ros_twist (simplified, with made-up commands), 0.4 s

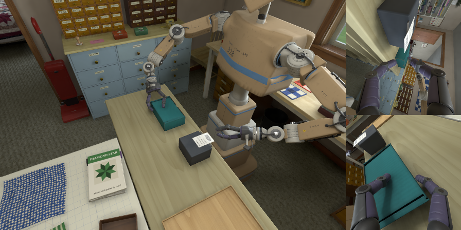R 554 -54 55, 12 80 -59, 81 -42 -41, 56, tips 0 -37 146, 0 36 147. L 360 269 87, 73 -63 -26, 35 2 94, 31, tips 0 24 146, 0 -23 147. Base. Camera 810 714 781, -30 -65 -70, -91 41 0

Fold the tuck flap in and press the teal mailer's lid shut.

right_twist: {linear: {x: 0.006, y: -0.006, z: 0.027}, angular: {x: 0.00, y: 0.00, z: 0.00}}
right_gripper: {position: 0.050}
right_thumb: {thumb_x: 0.000, thumb_y: 0.000, thumb_z: 0.000}
right_index: {index_x: 0.000, index_y: 0.000, index_z: 0.000}
left_twist: {linear: {x: 0.039, y: -0.002, z: -0.009}, angular: {x: 0.00, y: 0.00, z: 0.00}}
left_gripper: {position: 0.023}
left_thumb: {thumb_x: 0.000, thumb_y: -0.010, thumb_z: 0.000}
left_index: {index_x: 0.000, index_y: 0.014, index_z: -0.002}
cmd_vel: {linear: {x: 0.000, y: 0.000}, angular: {z: 0.000}}
